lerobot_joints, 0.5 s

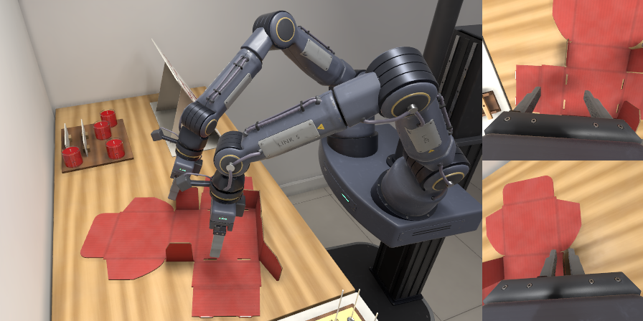R joints -19 58 0 71 -37 41 56, 647 -27 60, 37 3 -93, -23 -97 -12, 23. L joints -1 39 5 85 -28 51 6, 572 192 98, 17 -4 -98, -23 -97 0, 85. Torso joints 473. Base. Camera 668 789 726, -20 -79 -58, -97 24 0
{"right_j1.pos": -18.8, "right_j2.pos": 57.9, "right_j3.pos": 0.3, "right_j4.pos": 70.8, "right_j5.pos": -37.4, "right_j6.pos": 41.1, "right_j7.pos": 55.9, "right_grip.pos": 21, "left_j1.pos": -0.7, "left_j2.pos": 39.1, "left_j3.pos": 5.0, "left_j4.pos": 84.7, "left_j5.pos": -28.0, "left_j6.pos": 50.5, "left_j7.pos": 6.3, "left_grip.pos": 78, "t1.pos": 472.9, "forward.pos": 0.0, "left.pos": 0.0, "turn_left.pos": 0.0}

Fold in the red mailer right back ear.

{"right_j1.pos": -18.0, "right_j2.pos": 59.1, "right_j3.pos": 0.6, "right_j4.pos": 68.2, "right_j5.pos": -37.0, "right_j6.pos": 41.8, "right_j7.pos": 54.3, "right_grip.pos": 0, "left_j1.pos": 0.9, "left_j2.pos": 45.0, "left_j3.pos": 2.0, "left_j4.pos": 89.6, "left_j5.pos": -30.6, "left_j6.pos": 39.7, "left_j7.pos": 8.4, "left_grip.pos": 100, "t1.pos": 473.0, "forward.pos": 0.1, "left.pos": 0.1, "turn_left.pos": 0.0}
